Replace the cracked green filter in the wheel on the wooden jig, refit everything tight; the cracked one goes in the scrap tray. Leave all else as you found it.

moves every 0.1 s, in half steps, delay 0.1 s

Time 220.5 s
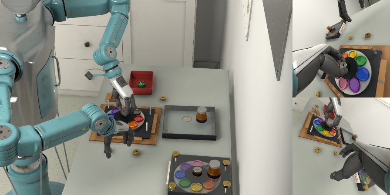C534 R474761561500600500567500574070t515504625i524589626m506589625e401706501 L476768624500600501434499575019t515471624i524436625m506437625e470694710

L500500500498570502500t501487496
L498500500498550500500t501488497
L500500500500540500500e497462474
L502500500500538500500e501500494
L502500498500546500500e507558523
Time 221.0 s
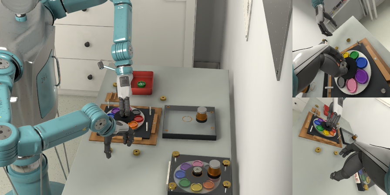C534 R474762561500600500567500574070t515504625i524589626m506589625e401706501 L476768624500600500483500599019t515470624i524436625m506437624e469680707

L500500498500556500500e508600535
L500500500500564500500t499487496m501504499
L500500500500576500500
L498500500500594500500
L498502500500608500500t500489497m500504499e509546426
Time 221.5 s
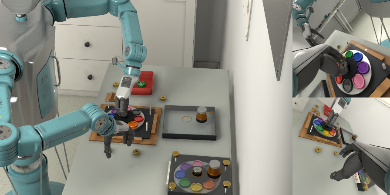C534 R474761561500600500567500574070t515504625i524589626m506589625e401706501 L476768624501600501537499593019t515470624i524436625m506437625e470699710

L500502500500614500500
L500500500500616500500e502514391
L498500500500616500500t500490497i499506498
L498500500502618500500e488496387
L498500500502618498500
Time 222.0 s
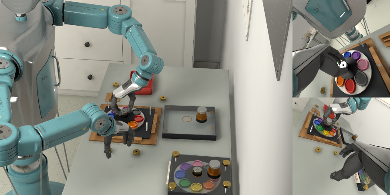C534 R474762561500600500567500574070t515504625i524589626m506589625e401706501 L476768624500600499598500519019t515470624i524436625m506437625e472706687

L500500500502616498500
L500500500502616498500t501488497e478512434
L500500500502588498500t500494499i499503500m500502500
Lt499500500i500499500m500499500
L500500502502482498500t499501500
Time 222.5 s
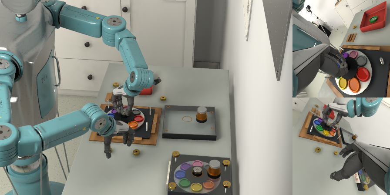C534 R474761561500600500567500574070t515504625i524589626m506589625e401706501 L476768624499600499571500429020t516471624i524436625m506437625e467707667

L500500500502430498500t499501500i500498500m500498500
L502500502500396498500t500502500i500498500m500497500
L502500502500386498500t500503500i500497500m500496500e518516582
L502500502500384500500
L500500500500384500500m500497500e512510607
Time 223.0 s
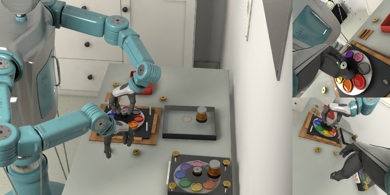C534 R474762561500600500567500574070t515504625i524589626m506589625e401706501 L476768624500600499596500471025t514474624i524434625m506434625e470711677

L502500502500384500500i500499500
L500500502498384500500i500499500e499500617
L500500500498384498500t501500500i500499500m500499500
L500500500500386498500i500499500
L500500500498396500500e487472576
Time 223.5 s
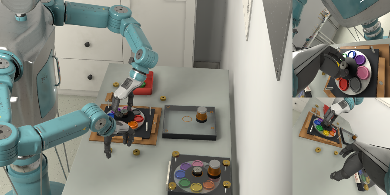C534 R474762561500600500567500574070t515504625i524589626m506589625e401706501 L476768624501600501574499568030t514476624i524431625m506431625e470711705

L500498500498410500500
L498498500498418500500e492476535
L498500500498420500500e491508525
L498500500498418500500
L500500498500414500500
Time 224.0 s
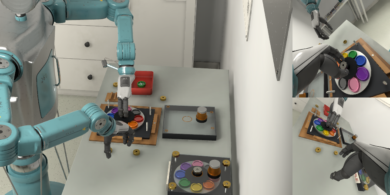C534 R474761561500600500567500574070t515504625i524589626m506589625e401706501 L476768624501600501497499600031t515476624i524431625m506430625e468707718

L502498498500410500500
L502498498498404498500
L502498498498400498500
L502500498500394500500e510530418
L500500500500388500500e510522400
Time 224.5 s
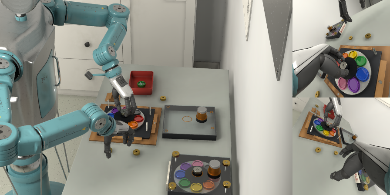C534 R474761561500600500567500574070t515504625i524589626m506589625e401706501 L476768624500600501426499568031t515476624i524431625m506430625e468716712

L500500500502384498500e504518391
L500502500502384500500t500498500i500502500m500502500e504494387
L500502500502384500500t500496499i499501500m500501500e504464391
L500502500502394500500t500492498i499503499m500503499e502446407
L500500500502436500500t500496500i500504500m500504500e501454443
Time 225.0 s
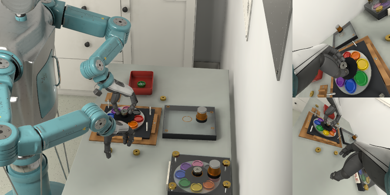C534 R474762561500600500567500574070t515504625i524589626m506589625e401706501 L476768624499600499404499474029t515475624i524432625m506431625e470716685

Lt500503501i500503501
Li500502501m500503501
Lt500497500i500499500m500500499
Lt501490498i500502499m500502499
Lt501485496i499505498m500505498
Lt501486496m500506498
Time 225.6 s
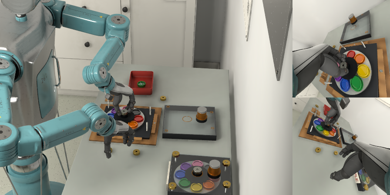C534 R474761561500600500567500574070t515504625i524589626m506589625e401706501 L476769624499600500420500439021t515471624i524435625m506435625e470711678

L502500500500528500500t501486496i499507498m500508497e507462511
L502500500500572500500e513438539
L502498500500602500500
L500498500500614500500i499505499
L500500500500616500500
